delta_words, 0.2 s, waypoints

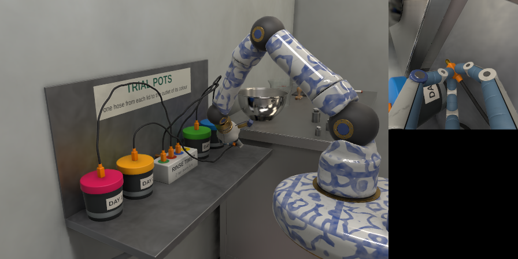R 155 445 1269, 32 65 68, -32 76 -57, 7, tips 0 -7 142, 13 4 145, -13 4 145. Base. Camera 484, -1 29 96, 100 2 0

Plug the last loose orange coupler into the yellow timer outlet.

R right 5 up 33 near 17 cw 6 tipleft 9 close 7t500505498i479494488m519493489 B500500500
